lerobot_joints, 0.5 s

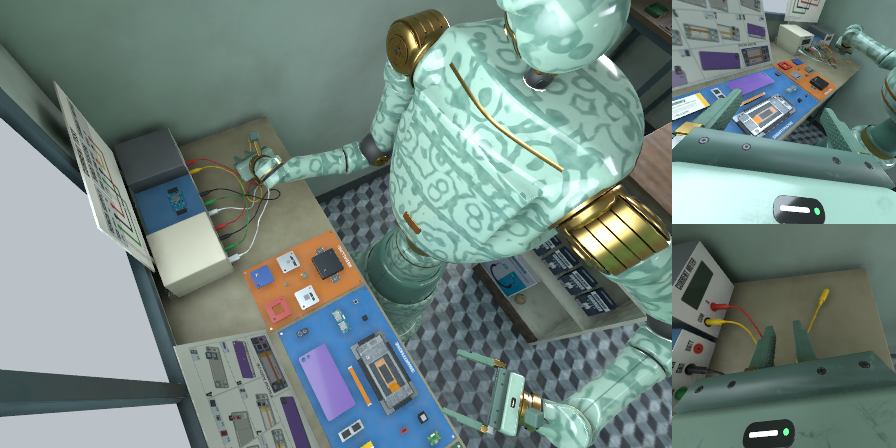R joints 3 -2 16 92 -30 -84 -83, 372 -494 68, 13 -82 -56, -99 -15 -1, 25. L joints -46 40 25 111 -71 66 -114, 263 330 176, 54 -79 -29, -82 -58 3, 110. Torso joints 479. Base. Camera 536 181 961, -29 -34 -90, -84 54 7
{"right_j1.pos": 3.4, "right_j2.pos": -1.5, "right_j3.pos": 16.5, "right_j4.pos": 92.3, "right_j5.pos": -30.2, "right_j6.pos": -84.1, "right_j7.pos": -82.5, "right_grip.pos": 23, "left_j1.pos": -45.7, "left_j2.pos": 40.4, "left_j3.pos": 24.8, "left_j4.pos": 111.0, "left_j5.pos": -71.1, "left_j6.pos": 66.4, "left_j7.pos": -114.3, "left_grip.pos": 100, "t1.pos": 478.6, "forward.pos": 0.0, "left.pos": 0.0, "turn_left.pos": 0.0}

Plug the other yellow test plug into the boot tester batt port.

{"right_j1.pos": 17.3, "right_j2.pos": 1.2, "right_j3.pos": 34.2, "right_j4.pos": 74.3, "right_j5.pos": -35.3, "right_j6.pos": -94.9, "right_j7.pos": -65.6, "right_grip.pos": 23, "left_j1.pos": -45.7, "left_j2.pos": 40.5, "left_j3.pos": 24.7, "left_j4.pos": 110.9, "left_j5.pos": -71.1, "left_j6.pos": 66.5, "left_j7.pos": -114.4, "left_grip.pos": 100, "t1.pos": 478.6, "forward.pos": 0.0, "left.pos": 0.0, "turn_left.pos": 0.0}
